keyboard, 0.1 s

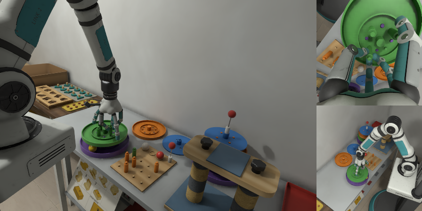R -180 471 769, 0 100 0, 65 0 76, 11, tips 0 -14 145, 89 -29 145, 8 11 145, -8 11 146, -90 -29 145. Base. Camera 583, 4 40 91, 100 -9 0

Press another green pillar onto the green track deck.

> a1 f4 x11
